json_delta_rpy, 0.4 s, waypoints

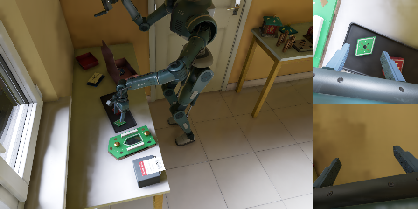R 625 -226 450, 95 22 -21, 20 5 98, 110. L 585 404 78, 22 9 -97, 35 -94 0, 66. Base. Camera 586 1310 1100, -17 -67 -73, -97 25 0

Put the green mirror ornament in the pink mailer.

{"right": {"position": {"x": 0.0, "y": 0.0, "z": -0.1}}, "left": {"position": {"x": 1.1, "y": 0.8, "z": -16.5}, "rotation": {"roll": 0.1, "pitch": 0.0, "yaw": 0.0}, "grip": 0.55}}
